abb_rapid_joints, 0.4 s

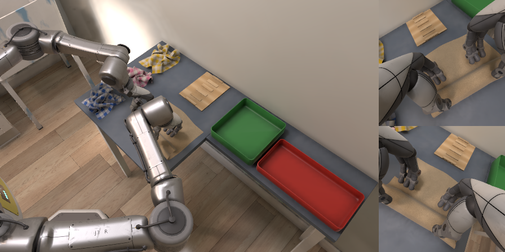R joints 62 51 -63 111 67 -75 73, 625 -118 55, -37 19 -91, 93 8 -36, 43, tips 14 21 134, 25 80 135, 7 80 136, -12 80 131. L joints 80 38 -78 82 -99 64 -117, 625 -8 56, -37 -19 -91, -93 8 36, 42, tips 14 -22 134, 25 -80 135, 6 -80 135, -11 -81 131. Torso joints 629. Base. Camera 336 -660 968, 35 44 -83, 72 -69 -7
T_ROB_R: MoveAbsJ [62.2,50.7,-63.0,110.6,66.8,-74.9,72.6], vmax, fine, tool0;
T_ROB_R: g_MoveTo 42.5;
T_ROB_R: Set_thumb [13.8,21.4,133.7];
T_ROB_R: Set_index [24.5,80.1,135.2];
T_ROB_R: Set_middle [6.8,80.1,135.7];
T_ROB_R: Set_ring [-11.7,80.4,130.9];
T_ROB_L: MoveAbsJ [80.4,38.0,-77.9,81.6,-99.4,64.4,-117.2], vmax, fine, tool0;
T_ROB_L: g_MoveTo 42.1;
T_ROB_L: Set_thumb [13.9,-21.7,133.8];
T_ROB_L: Set_index [24.6,-79.5,135.0];
T_ROB_L: Set_middle [6.5,-80.4,134.9];
T_ROB_L: Set_ring [-10.9,-80.6,131.4];
Set_torso [629.4];
Set_base [0.0,0.0,0.0];

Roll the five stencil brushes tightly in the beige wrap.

T_ROB_R: MoveAbsJ [62.8,50.7,-63.7,109.4,59.9,-72.8,70.1], vmax, fine, tool0;
T_ROB_R: g_MoveTo 35.1;
T_ROB_R: Set_thumb [13.8,27.5,132.7];
T_ROB_R: Set_index [24.5,76.4,134.2];
T_ROB_R: Set_middle [6.8,76.8,134.5];
T_ROB_R: Set_ring [-11.7,78.3,130.9];
T_ROB_L: MoveAbsJ [82.7,37.4,-78.8,80.2,-105.5,62.0,-117.7], vmax, fine, tool0;
T_ROB_L: g_MoveTo 35.3;
T_ROB_L: Set_thumb [14.1,-28.3,132.8];
T_ROB_L: Set_index [24.6,-76.2,135.2];
T_ROB_L: Set_middle [6.4,-77.7,134.9];
T_ROB_L: Set_ring [-10.9,-78.0,131.4];
